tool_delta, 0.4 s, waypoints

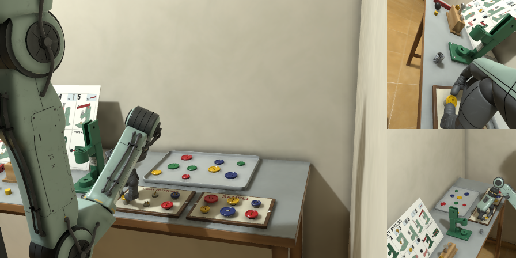R -227 541 1053, 4 100 -5, -62 6 78, 9, tips 23 35 129, 24 74 131, 8 53 79, -13 50 70. Base. Camera 568, -2 32 95, 100 7 0

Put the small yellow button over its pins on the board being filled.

R500501509502500501497t500502499i500497499m500500500r500500500 B500500500
